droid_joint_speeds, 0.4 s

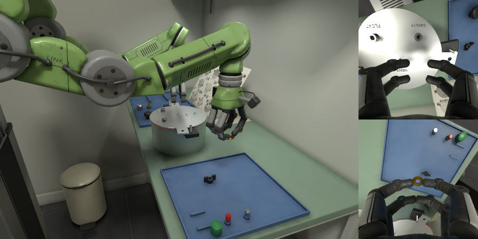R joints -1 -16 71 51 130 134 -63, 498 -193 165, 0 0 -100, -97 -23 0, 14, tips 18 -15 131, 18 15 131, -18 2 128, -18 -12 129. L joints -8 0 38 77 115 154 12, 504 139 164, 0 1 -100, 35 94 1, 32, tips 19 24 131, 18 -24 131, -18 -24 131, -18 24 131. Torso joints 830. Base. Camera 141 -639 465, 39 83 -41, 90 -43 -1

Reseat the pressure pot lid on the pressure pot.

[0.00, 0.00, 0.00, 0.00, 0.00, 0.00, 0.00, 1.00, 0.000, 0.000, 0.000, 0.000, 0.000, 0.000, 0.000, 0.000, 0.000, 0.000, 0.000, 0.000, -0.23, 0.07, -0.15, 0.01, 0.13, -0.15, 0.42, 0.75, 0.000, 0.000, 0.000, 0.000, 0.000, 0.000, 0.000, 0.000, 0.000, 0.000, 0.000, 0.000, 0.000, 0.000, 0.000, 0.000]
